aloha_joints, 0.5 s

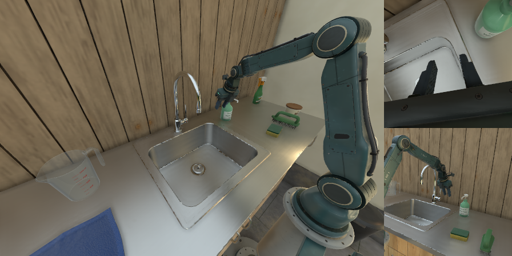R joints 12 23 95 0 38 0, 540 -114 325, 40 -9 -91, -21 -98 0, 40. Camera 90 446 645, 65 -51 -56, -61 -79 0
[0.207, 0.407, 1.652, 0.003, 0.660, 0.007, 0.36]

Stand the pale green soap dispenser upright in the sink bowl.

[0.324, 0.505, 1.224, 0.011, 1.029, 0.006, 0.51]
